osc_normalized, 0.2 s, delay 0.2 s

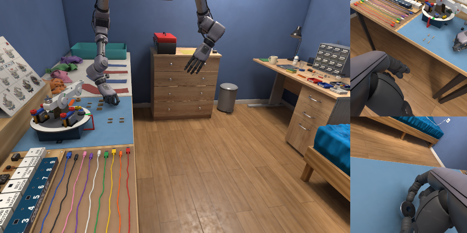R 126 -251 4, 0 0 -100, 72 70 0, 15, tips 15 25 108, 23 66 109, 5 44 66, -12 41 59, -27 38 54. L 180 211 269, -53 -26 -81, -77 55 32, 96, tips 15 12 123, 26 -105 124, 5 -106 125, -16 -106 122, -40 -102 103. Base. Camera 1364 -141 568, -86 20 -46, 20 98 5

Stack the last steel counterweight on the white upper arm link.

[0.133, -0.074, 0.166, 0.014, 0.029, -0.053, 1.00, 0.000, 0.000, 0.000, 0.000, 0.000, 0.000, 0.000, 0.000, 0.000, 0.000, 0.000, 0.000, 0.000, 0.000, 0.000, 0.000, 0.000, 0.000, 0.000, 0.000, 0.000, -1.00, 0.000, 0.000, 0.000, 0.000, 0.000, 0.000, 0.000, 0.000, 0.000, 0.000, 0.000, 0.000, 0.000, 0.000, 0.000, 0.000, 0.000, 0.000]
